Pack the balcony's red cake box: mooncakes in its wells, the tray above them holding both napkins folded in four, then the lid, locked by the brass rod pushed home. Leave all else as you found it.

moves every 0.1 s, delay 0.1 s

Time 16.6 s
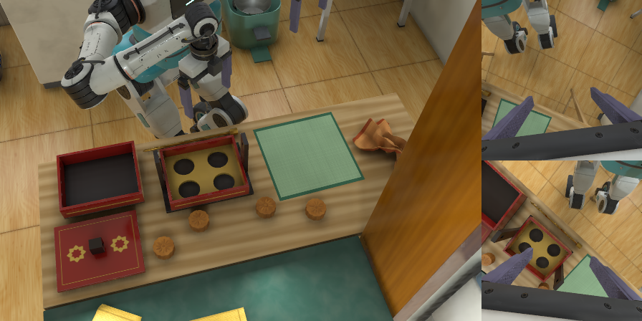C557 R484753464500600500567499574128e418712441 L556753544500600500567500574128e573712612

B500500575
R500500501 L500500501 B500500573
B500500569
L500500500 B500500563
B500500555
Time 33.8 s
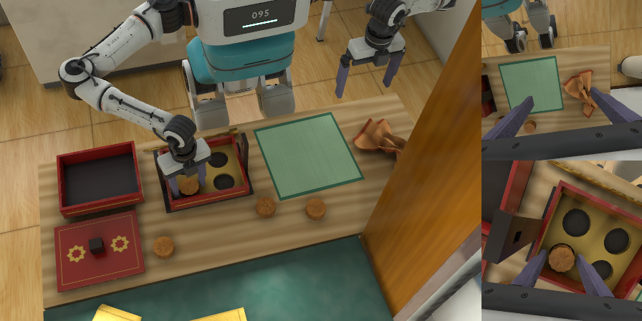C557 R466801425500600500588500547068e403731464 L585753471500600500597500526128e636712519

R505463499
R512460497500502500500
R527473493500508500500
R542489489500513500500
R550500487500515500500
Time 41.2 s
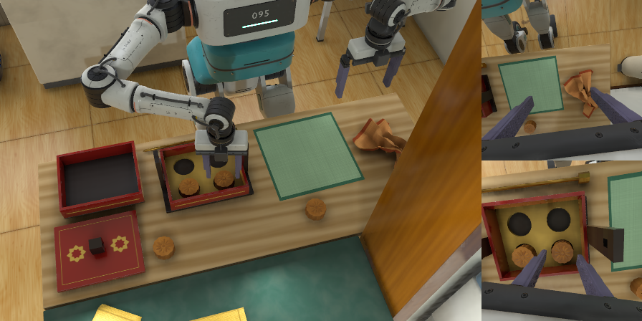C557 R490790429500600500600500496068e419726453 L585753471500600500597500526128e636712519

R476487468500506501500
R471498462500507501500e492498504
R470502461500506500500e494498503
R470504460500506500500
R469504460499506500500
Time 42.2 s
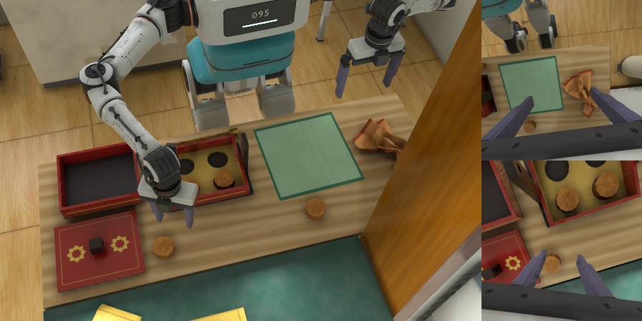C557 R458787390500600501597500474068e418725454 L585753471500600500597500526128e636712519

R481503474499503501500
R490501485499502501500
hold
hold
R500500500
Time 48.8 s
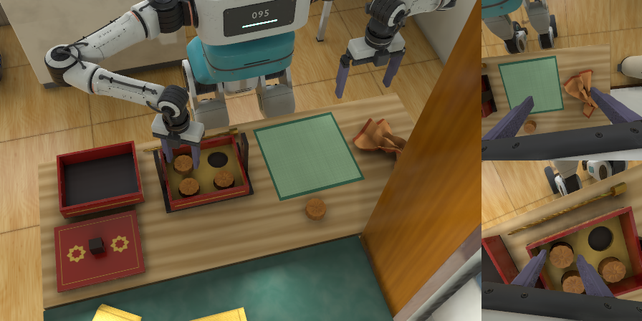C557 R462795444500600500596500471069e393729473 L585753471500600500597500526128e636712519

R531473489498491500500e525487476
R544490484498486499500e536493469
R551499480497483499500e542496468
R553502480497483499500e544498471
R553503480497483499500e545498475
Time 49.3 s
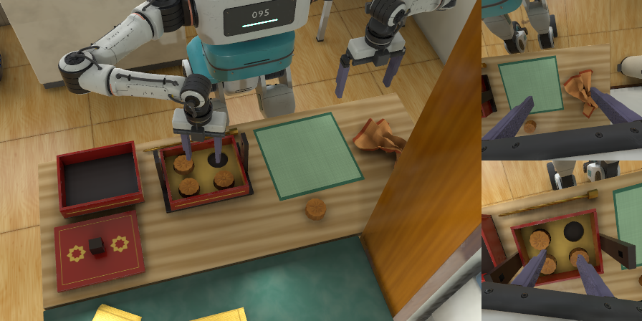C557 R480783436501600497600499490069e408723460 L585753471500600500597500526128e636712519

R553503479496483499500
R553503480496484499500
R553503480497484498500
R553503480497483498500
R553503479496483498500
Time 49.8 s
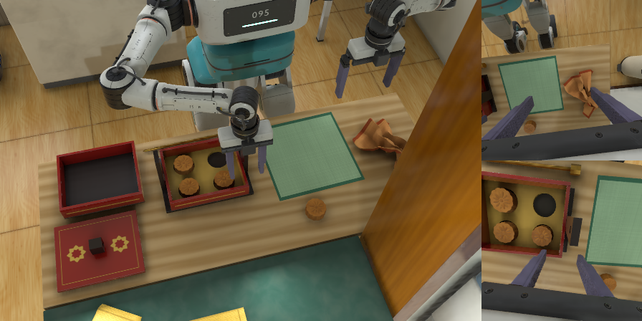C557 R509785425504600493598498522069e434723448 L585753471500600500597500526128e636712519

R554502479496483498500
R553502479496484499500e551500500
R553503479496484499500e552500504
R552503480496484498500e550500508
R546503482496485498500
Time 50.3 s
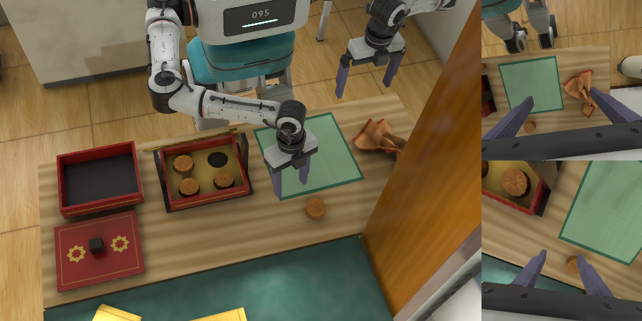C557 R538786413508599489586499551069e462724446 L585753471500600500597500526128e636712519

R538501484496488499500
R522501490498493499500
hold
R500500497499500499500
hold
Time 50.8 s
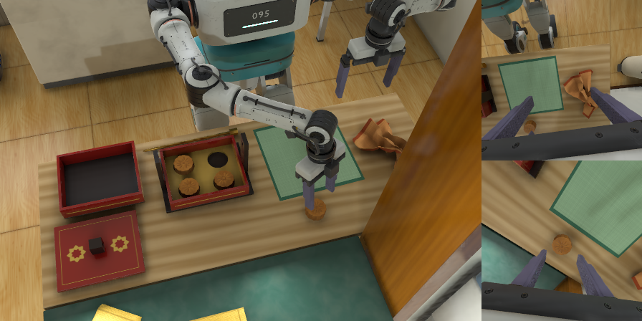C557 R554787407511599488575500566069e480725451 L585753471500600500597500526128e636712519

R500502500
R499510501
R498519501
R498526500
R499529500
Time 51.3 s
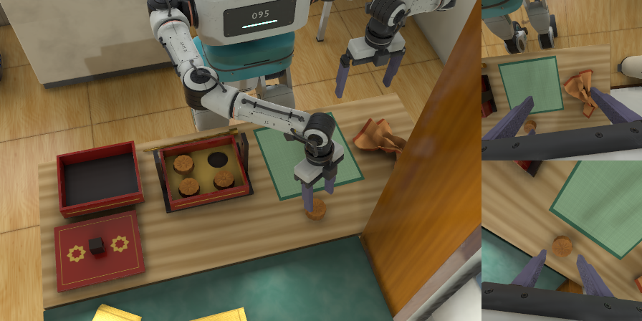C557 R554791407512598487576500566069e479727450 L585753471500600500597500526128e636712519

R500527500
R500521500
R500512500
hold
hold
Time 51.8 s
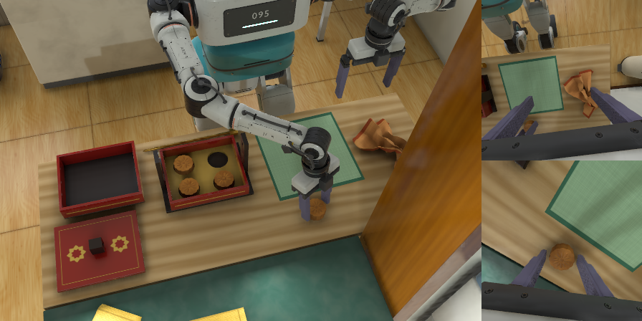C557 R553803407512598487576500565069e479734450 L585753471500600500597500526128e636712519

hold
R500499500500500500482
hold
hold
hold
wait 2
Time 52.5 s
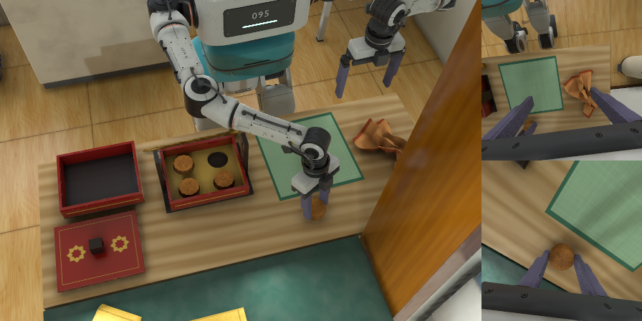C557 R553803407512598487576500566055e479733450 L585753471500600500597500526128e636712519

hold
R500500500500500500497
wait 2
R500487500
R499472500e498482498
R496458499
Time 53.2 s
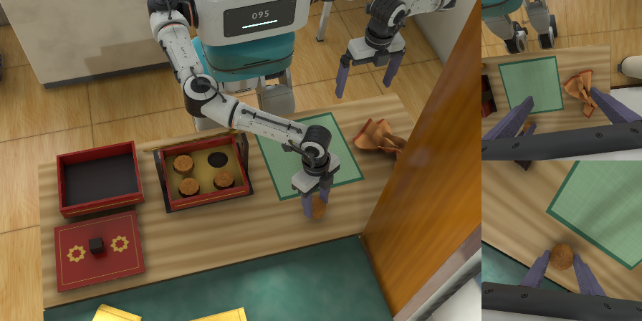C557 R553799407512598487576500566053e479733450 L585753471500600500597500526128e636712519

R489453499
R474463499
R458477498500499500500
R448490498e447493490
R445498498
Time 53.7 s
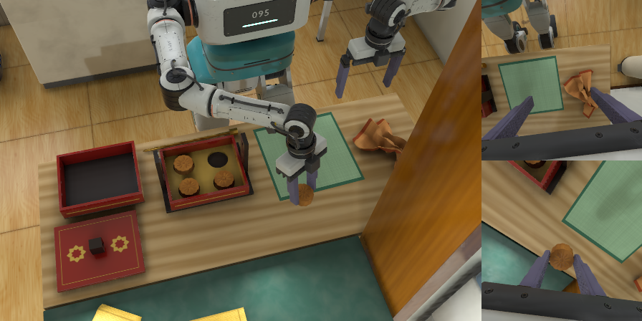C557 R539781407512598486575500566053e466722447 L585753471500600500597500526128e636712519

R445501498501499500500
R445502498
R445501498500499501500
R445501499500499501500e453500509
R447500505e453498513
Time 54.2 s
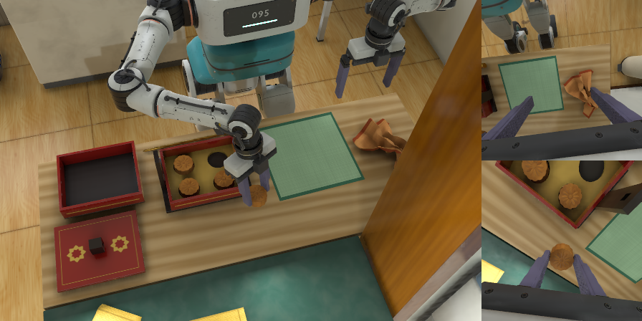C557 R509781406512598486574500567053e436723447 L585753471500600500597500526128e636712519

R451500514501499500500
R465500530
R479500545
R488500553
R491500555
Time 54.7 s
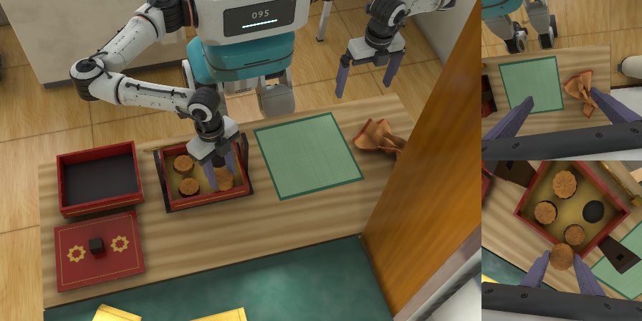C557 R490781422513598486573500568053e413724457 L585753471500600500597500526128e636712519

R492500554501500501500e483496511
R493503552
R495515540
R497527525
R499531512
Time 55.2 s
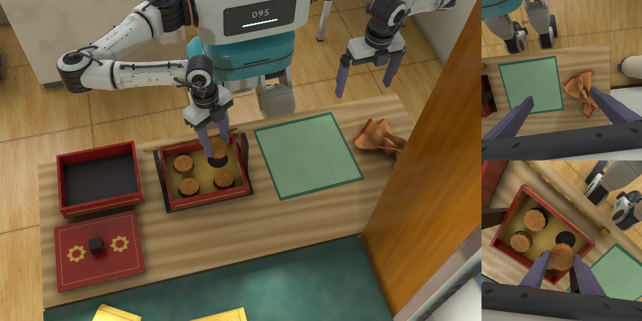C557 R486785448512598486573501568053e404724463 L585753471500600500597500526128e636712519

R500527504
R501515501
R501505500
hold
hold
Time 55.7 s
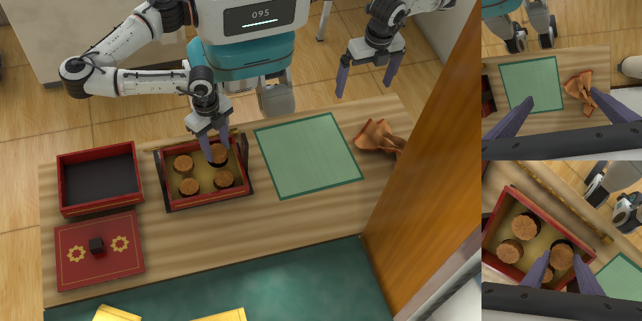C557 R487795449512598487573500568053e404729463 L585753471500600500597500526128e636712519

R500506499
R500512499
R501514499
R500511500
R500506500
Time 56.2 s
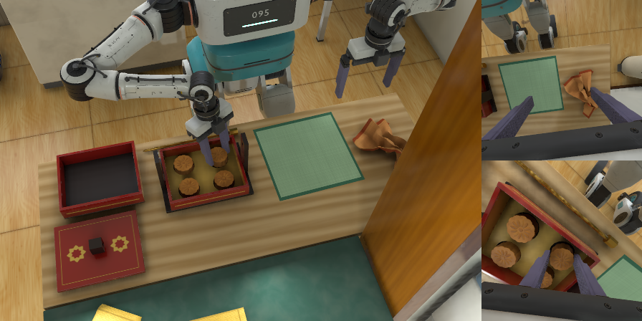C557 R487800449512599487573500568053e404731463 L585753471500600500597500526128e636712519

R500502500
hold
hold
R500500500500500500515
hold
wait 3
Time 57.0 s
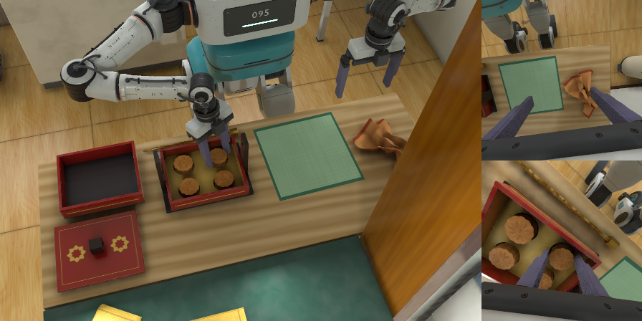C557 R487801449512598487573500568068e404732463 L585753471500600500597500526128e636712519

hold
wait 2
R500487500 L498507504501505500500e501499503
R499472500 L496515509501510500500e503499507
R497458499 L495521513501514500500e505504508
R493450497 L495524515502516500500
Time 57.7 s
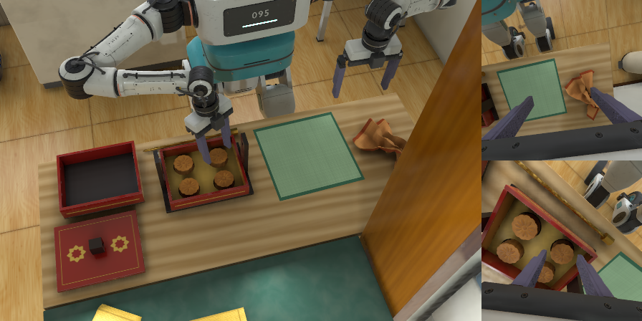C557 R486793449512598487573500568068e403729463 L584757473500600501599499516128e637712520

R485450493 L494526516502517500500
R478454489e486483514 L494526516502517500500
R472461485500498501500 L494525516502517499500
R468470483500494501500 L494525516502517499500
R467482483501489502500 L494525515502517500500
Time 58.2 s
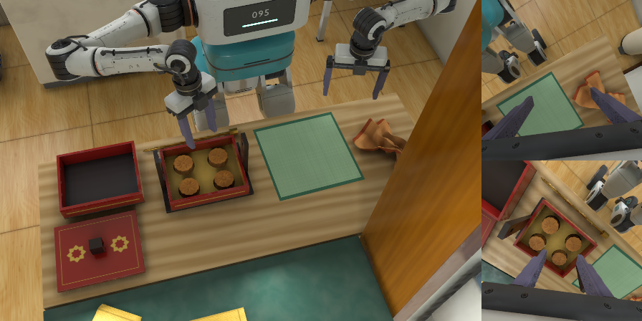C557 R475768444512598487571500570068e398720469 L581771482503600504599498483128e639717523

R468491484501484503500 L494525516502517500500
R469497484501482504500 L494526516502517500500
R467500483500481504500 L494526515502516500500
R466501483500481504500 L494525515502516500500
R466500483500481504500 L494524515502517500500
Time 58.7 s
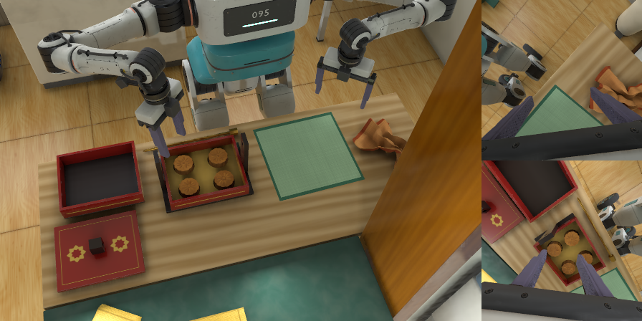C557 R457764435510599493546502589068e391722477 L578786491505600507588499453128e640724523

R467500483500481504500 L495521513502515500500e499506498
R467500482501482504500e496501505 L496517511501511500500
R467500482501482504500e497499504 L498509506500506500500
R467500483500481504500e498499503
R466501483500481504500e498501503
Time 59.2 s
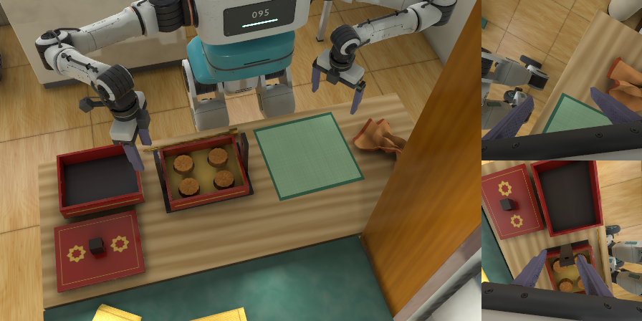C557 R438764426506600498512502599068e388723480 L576794496506600508576500436128e640727523

R466501483500481503500
R468504483500481503500
R469509483500483504500
R467520482500490503500
R466529482
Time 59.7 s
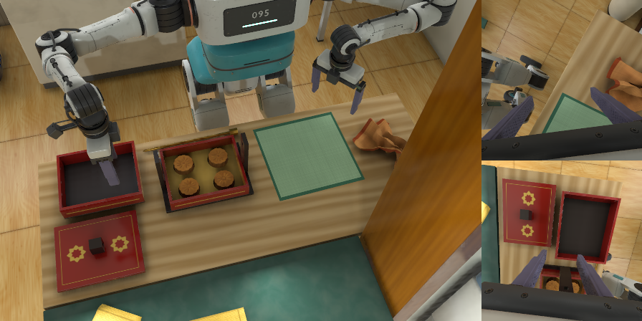C557 R420767417501600500479500598068e388724481 L576794496506600508577500436128e640728523

R471529485
R480523489
R490513494
hold
hold
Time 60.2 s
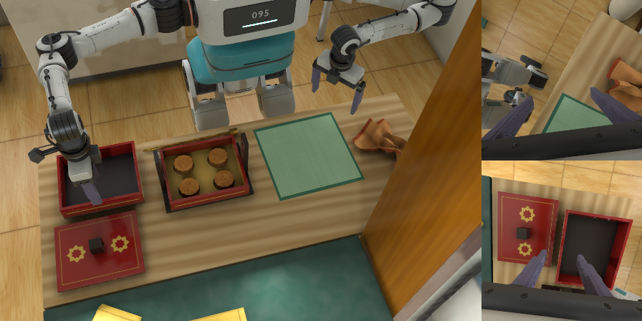C557 R408779412500600500478500598068e387727482 L576794496506600508577500436128e640728523

hold
hold
hold
R500513500500499500462
R500527500
R500537499
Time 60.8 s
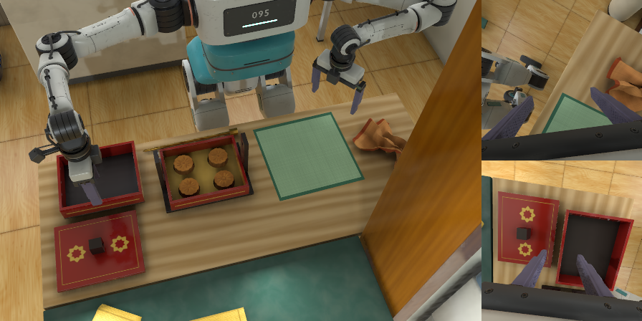C557 R408781412500600500478501598068e387727483 L576794496506600508577500436128e640727523

R500541499
R500537500
R500529500500500500500
R500517500
hold
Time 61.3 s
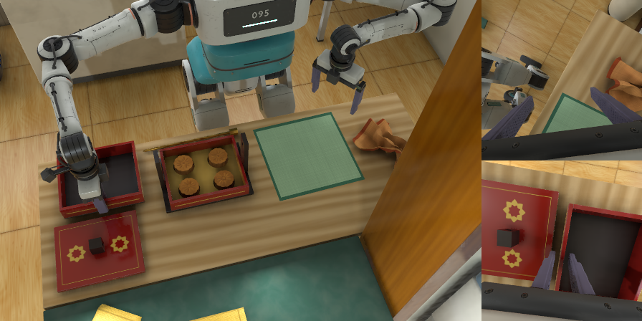C557 R408800412500600500478500597030e386731483 L576794496506600508577500436128e640728523

hold
hold
hold
R500500500500500500470
hold
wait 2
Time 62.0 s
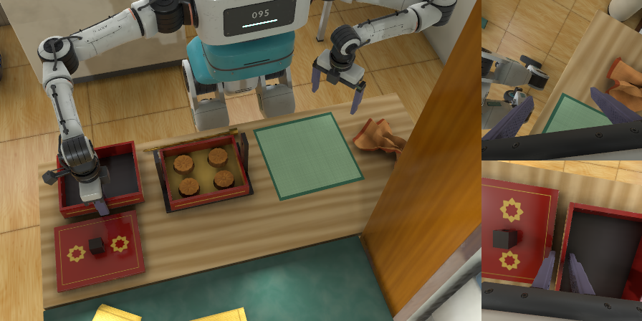C557 R408802412500600500478500597022e386731483 L576794496506600508577500436128e640728523

hold
hold
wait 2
R500486500e499494499
R500470500
R500457500
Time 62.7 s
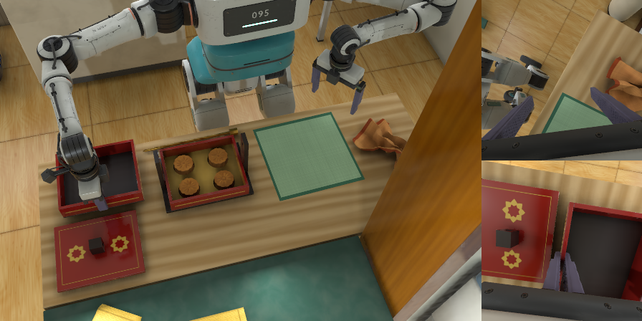C557 R408798411500600499478501597008e386730483 L576794496506599508577500436128e640727523

R500450500
R500446500
R502446500
R509449501
R518453502e511485487
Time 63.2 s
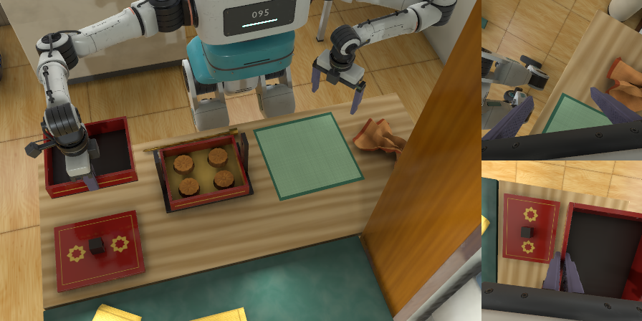C557 R409770411500600500478500597008e388726481 L576794496506599508577500436128e640727523

R531464503
R542475504
R549488504
R552496504e516493484
R553500505e517489485
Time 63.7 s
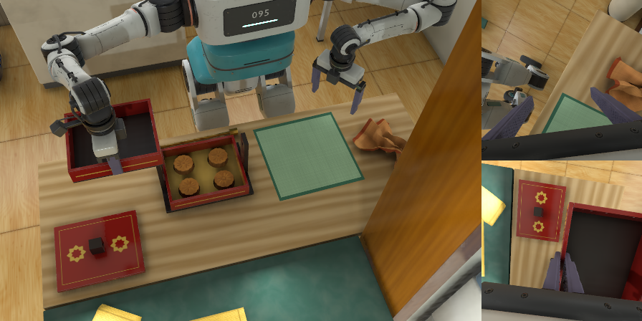C557 R433756413500600499478501598008e396719471 L576794496506599508577500436128e640727523

R553500505e519490484
R552501505e522493482
R552502505e524489483
R552501505e526487484
R552499505e530488483
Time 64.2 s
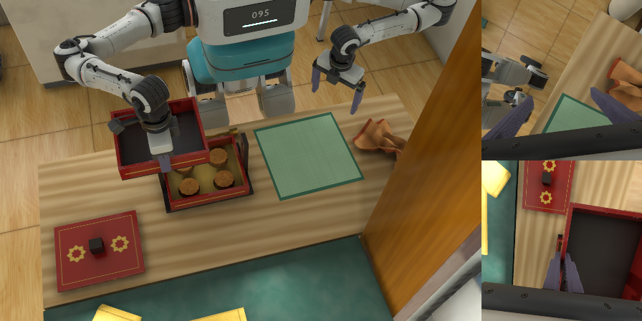C557 R459757414500600500478500598008e405715464 L576794496506599508577500436128e640727523

R550501505e532491483
R546503504
R529511503
R512516502
R502512501
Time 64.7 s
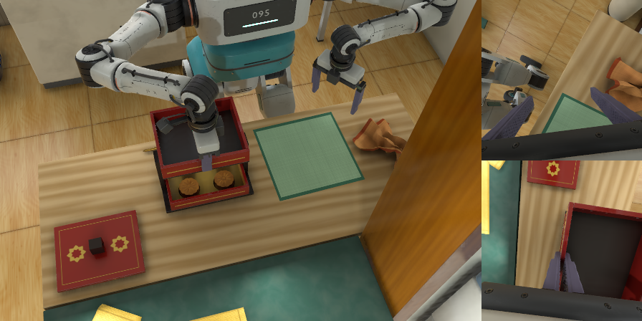C557 R481761416500600499478501597008e419712455 L576794496506599508577500436128e640727523

hold
hold
hold
R499506500502500501500
R500515500
R500525500502500500500
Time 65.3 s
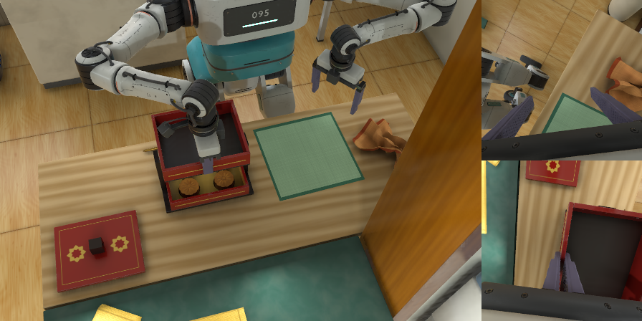C557 R481765416500600501478499597008e419714455 L576794496506600508577500436128e640727523

R499531501
R499535502503500499500e495514500
R501536502e497511500
R500530501502500500500
R500521501502500500500
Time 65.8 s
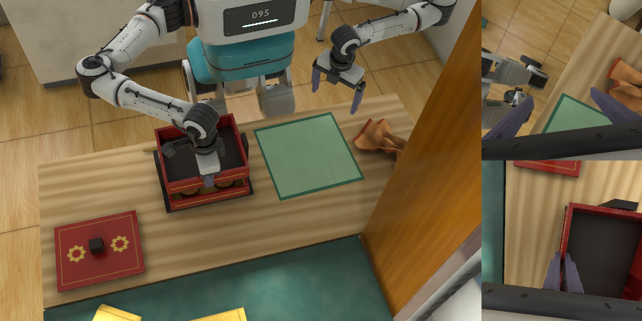C557 R481781416501600503478497597008e417720455 L576794496506600508577500436128e640728523

R500510501
R500503501
hold
R500499500
hold
R500501500
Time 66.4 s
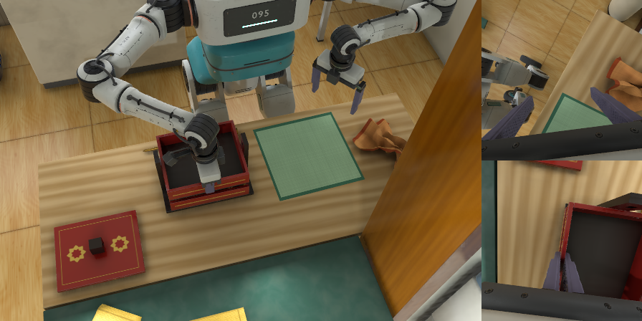C557 R481787416501600504478496597008e417723454 L576794496506600508577500436128e640728523

R501504500
R501504500
R500502500
R499501498
R498500496500500500500
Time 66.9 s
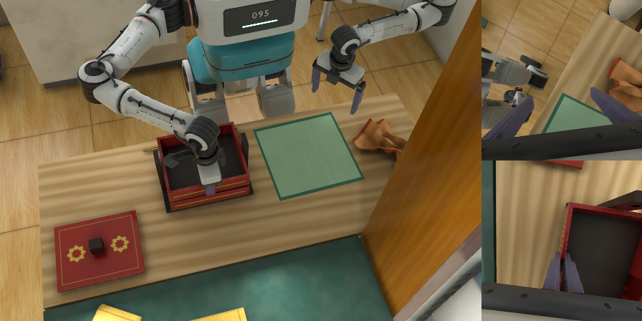C557 R481789416501600504478496597008e418723454 L576794496506600508577500436128e640728523

R499500498499500501500
R499501500498500501500
R500502501498500501500
R501501502499500501500
hold
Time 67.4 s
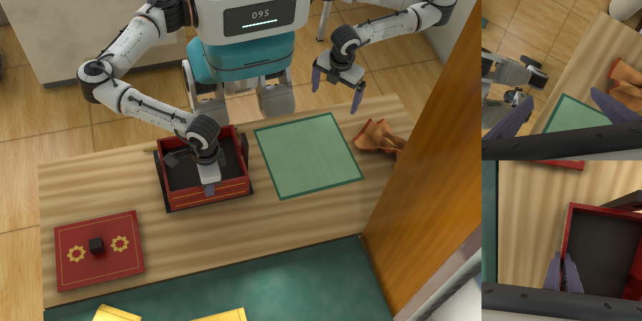C557 R481790416500600501478499598008e417724454 L576794496506599508577500436128e640728523

hold
hold
R500500501500500500518
hold
hold
hold
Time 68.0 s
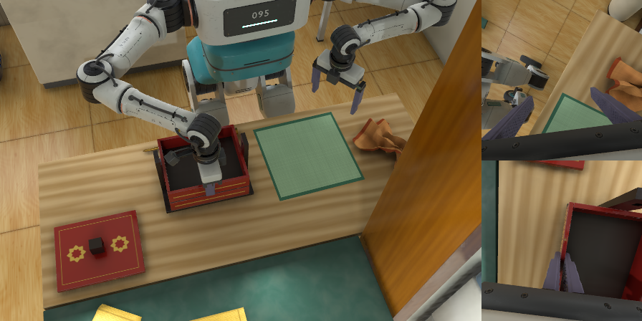C557 R481790416500600500478500598014e417724455 L576794496506600508577500436128e640728523

hold
hold
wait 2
R500487500500500500514 L501500500501500500460
R500472500 L501501500501500499460
R504458504 L500501500500500499460
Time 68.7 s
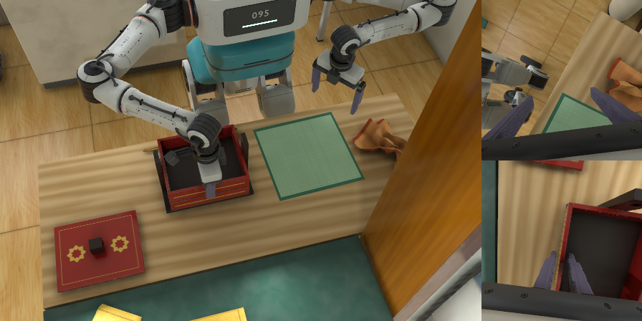C557 R481788416500600500478499598026e417723454 L576794496506599508577500436128e640728523

R510453509500502500500 L500500500
R521458518500506500500e513478498 L500500500500500500460
R531469528500509500500e519479496 L500500500500500500460
R534478536500510500500 L500500500500500500464
R532484541500511500500
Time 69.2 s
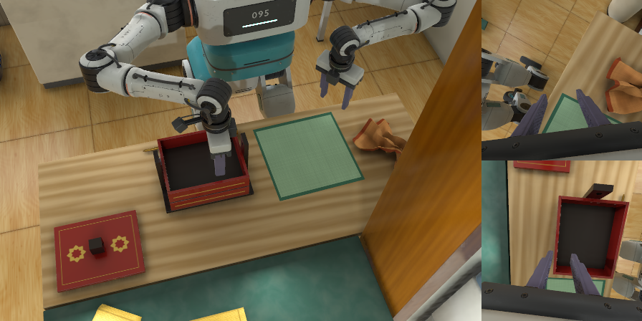C557 R490766423500600500486500599040e423713454 L576794496507599508577500436055e640728522

R526490545501513502500
R521496549501515503500
R517501552501516504500e519486499
R514505554501516504500e519486500
R512510553502517504500e521490499
